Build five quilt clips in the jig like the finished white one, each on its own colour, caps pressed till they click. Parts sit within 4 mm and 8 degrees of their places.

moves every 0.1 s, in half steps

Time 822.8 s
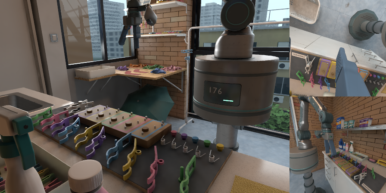C517 R488512509501600500580499439090e556386483

R503498500
E510506
E535521
E568540
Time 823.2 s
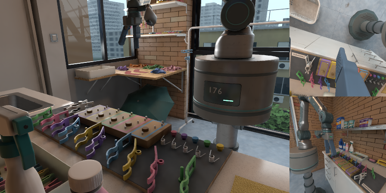C517 R488512509501600500580499439090e556386483

E595556
E606562
E596557
E568540
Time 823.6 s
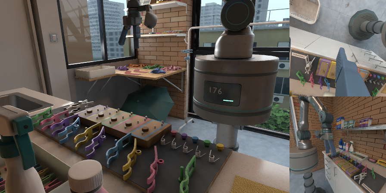C517 R488512509501600500580499439090e556386483

hold
hold
hold
hold
hold
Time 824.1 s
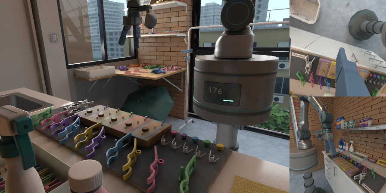C517 R488512509501600500580499439090e556386483

hold
hold
B500495500
B499485500
B498471500
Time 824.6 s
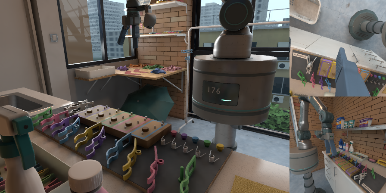C517 R486512511500600500580500439090e554386484

B498459501
B498449501
B497443501
B497441501
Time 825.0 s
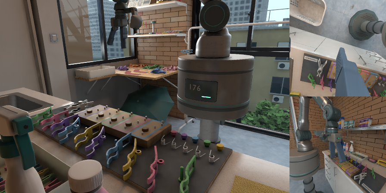C517 R468512525501600500580499440090e538386497

B497443501
B498448501
B498457500
B498469500
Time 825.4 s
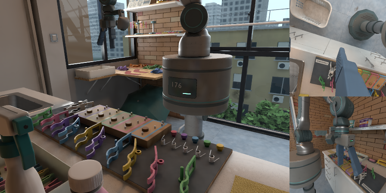C517 R452512538501600500580499440090e522386511

B499482500
hold
R506496498
hold
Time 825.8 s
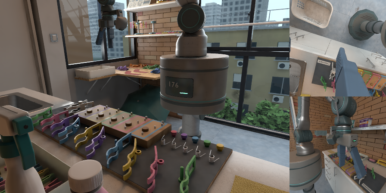C517 R451512539501600500580499440090e519386514

hold
hold
R504488495500500500460
R510478480500500500460
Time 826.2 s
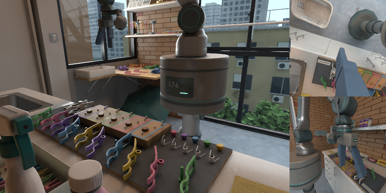C517 R450511539501600500580499440090e519386514

R517474452500500500460
R521478427500500500460
R523486408500498500460
R526494398498498501465
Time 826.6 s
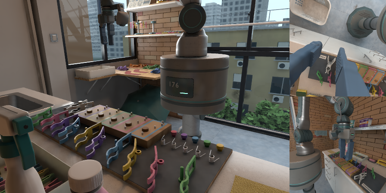C517 R454507523501600501580500440023e525383507

R527498395
R529502394
R529506394
R526510394497498500500
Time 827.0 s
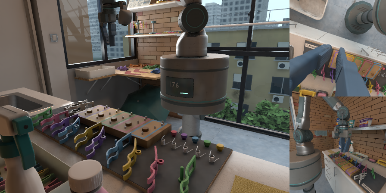C517 R459508500500600501580500441015e530381500

R527512395
R528514396
R528516396
R527518394497498500500
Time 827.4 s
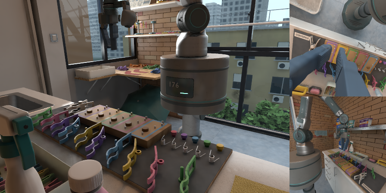C517 R464512478501600501581500441015e531381494

R527522394
R528524394497498500500
R528526397
R526528398
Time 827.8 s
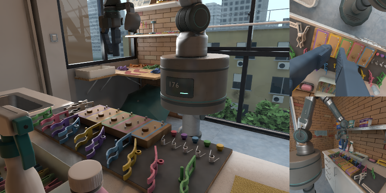C517 R469518456501600501582500442015e528382486

R526530398497498500500
R526532398
R527536399
R526538400497498499500
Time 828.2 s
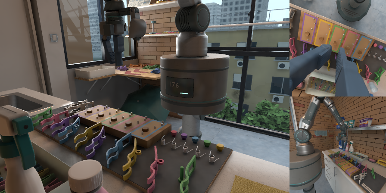C517 R474525434501600501582500443015e523387474

R525542403
R524546404
R524552407
R523556409498498501500
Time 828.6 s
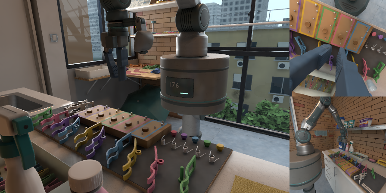C517 R479536414501600501583500444015e519394459

R521562413
R520570419497498499500
R516578427
R515584435
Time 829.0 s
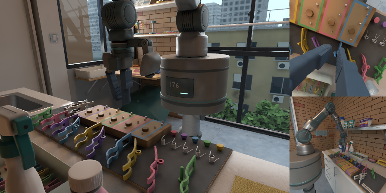C517 R483551397501600501583500445015e515406443

R511584452
R510580467
R503562483
R501542494
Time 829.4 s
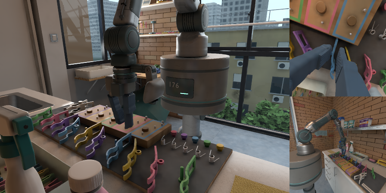C517 R484567391501600501583500445015e512418432

R500524500
R501514502
hold
R501500502
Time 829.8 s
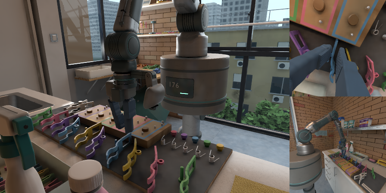C517 R484570391501600500583499445015e511421430

R501498502
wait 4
R502496503
hold
hold
hold
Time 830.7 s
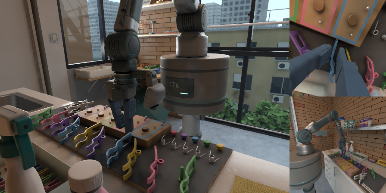C517 R484569391501600500583499445015e511421430

R498508504501498502500
R495522503
R495532503501498502500
R497534502
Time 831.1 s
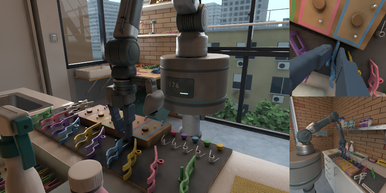C517 R483575391500600501584501446015e510425428

R498528504
R500520504
R499510503
R499504503
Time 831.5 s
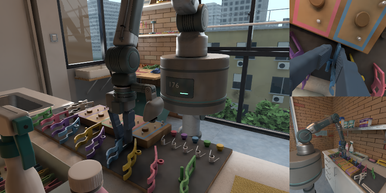C517 R483579392500600501584501446015e508428426

hold
R501500502
R501500502500500500485
R501498502
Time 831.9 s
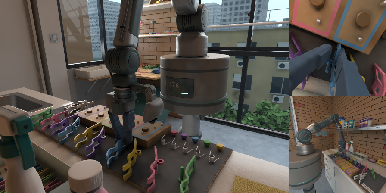C517 R483580392500600501584501446015e508429426

hold
hold
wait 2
R501496502
R501486502
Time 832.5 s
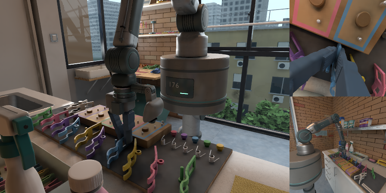C517 R483579392500600501584501446004e508429426

R501472502
R502452503
R505438504
R515442512499504498500
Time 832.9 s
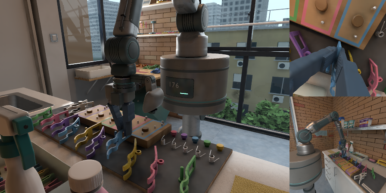C517 R483571392500600501584501446004e510422430

R529456524499510498500
R552470543499518498500
R570480556499526498500
R579490566499532498500
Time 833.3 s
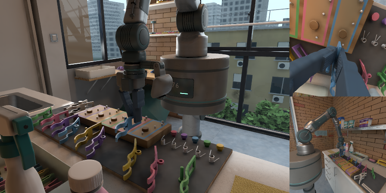C517 R493564400500600499577499436004e516412435

R579498567500532497500
R573504560500530497500
R562510550499524499500
R544514537500516500500
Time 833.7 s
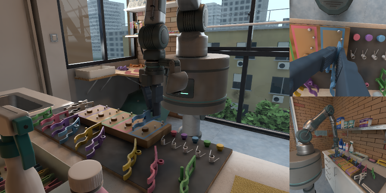C517 R508565412501600499561498421004e522408436

R527514524501508498500
R513512512
R507508507
hold
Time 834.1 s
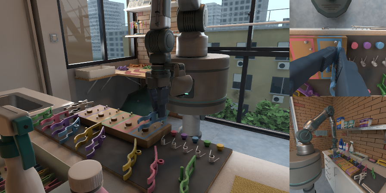C517 R512568415502600499558498418004e522410434

R503500502
hold
hold
hold
R499506502500502500500
